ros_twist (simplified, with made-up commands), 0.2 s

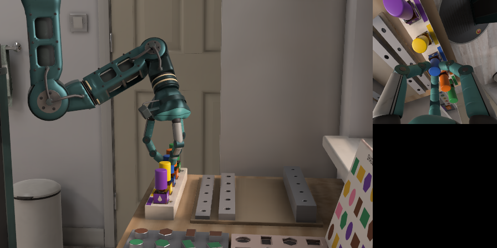R 344 21 98, 0 1 -100, -52 85 1, 20, tips 0 -19 152, 16 9 152, -16 9 152. Base. Camera 471 -1232 422, -7 98 -19, 100 7 0

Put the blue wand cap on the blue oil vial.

twist: {linear: {x: -0.001, y: 0.003, z: 0.000}, angular: {x: 0.00, y: -0.02, z: -0.56}}
gripper: {position: 0.005}
thumb: {thumb_x: 0.000, thumb_y: 0.000, thumb_z: 0.000}
index: {index_x: 0.000, index_y: 0.000, index_z: 0.000}
middle: {middle_x: 0.000, middle_y: 0.000, middle_z: 0.000}
cmd_vel: {linear: {x: 0.000, y: 0.000}, angular: {z: 0.00}}
